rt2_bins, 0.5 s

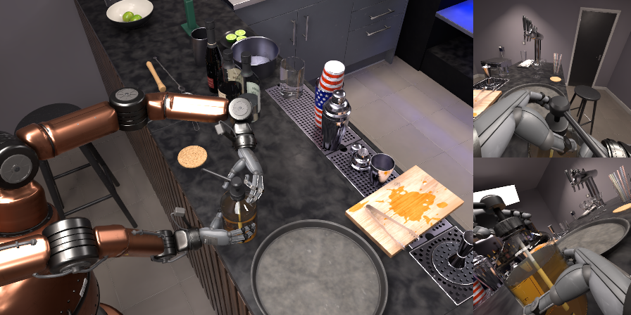R 511 348 74, 32 94 -13, 95 -32 1, 81, tips 14 -9 103, 18 94 101, 3 94 104, -10 93 101. L 520 355 183, -28 -75 -60, -94 34 2, 67, tips 13 0 105, 19 -78 106, 5 -79 105, -9 -34 55. Camera 761 -270 1055, -24 63 -74, 95 30 -5

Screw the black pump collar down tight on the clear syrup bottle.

0 128 128 128 128 128 128 15 128 128 128 128 128 128 128 128 128 128 127 128 137 151 135 128 128 128 45 128 128 128 128 128 128 128 128 128 128 128 128
